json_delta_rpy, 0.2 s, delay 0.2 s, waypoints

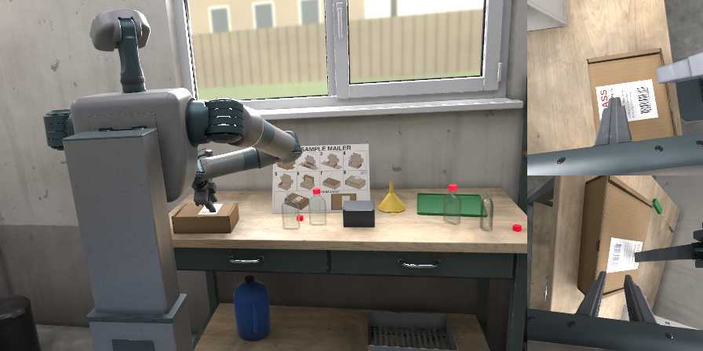R 505 -49 119, 70 0 -72, 72 0 70, 34. L 603 -10 100, 0 -31 -95, -100 0 0, 0. Base. Camera -1138 -555 690, 95 17 -26, 16 -98 -8

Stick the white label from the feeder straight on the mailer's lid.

{"right": {"position": {"x": -2.3, "y": -81.4, "z": 10.0}, "rotation": {"roll": 0.1, "pitch": 12.5, "yaw": 0.0}, "grip": 0.34}, "left": {"position": {"x": -28.3, "y": -0.4, "z": -12.0}, "rotation": {"roll": -0.9, "pitch": 0.2, "yaw": 0.1}}, "base": {"forward": -0.3, "left": 0.5, "turn_left": 0.0}}
